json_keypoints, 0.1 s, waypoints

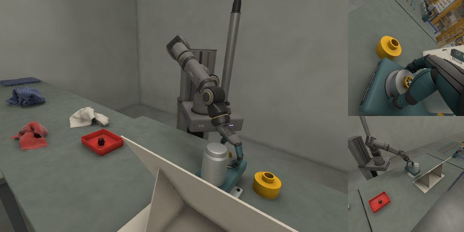R 503 -38 940, -2 -2 -100, 92 39 -2, 64, tips 13 1 104, 18 77 106, 4 78 105. Base. Camera 1006 -305 1308, -91 13 -38, 13 99 3
{"arm": {"points": [505.1, -35.0, 1059.5, 464.2, -53.9, 940.6, 541.7, -21.1, 938.5], "thumb": [12.5, 0.8, 104.2], "index": [18.0, 77.2, 105.7], "middle": [3.6, 77.9, 105.4]}, "base": [0.0, 0.0, 0.000]}

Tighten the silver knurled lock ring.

{"arm": {"points": [505.6, -41.8, 1065.5, 472.3, -68.1, 945.6, 538.1, -15.2, 945.4], "thumb": [12.5, 1.0, 104.2], "index": [18.0, 77.0, 105.8], "middle": [3.7, 78.0, 105.5]}, "base": [-0.1, 0.2, 0.000]}
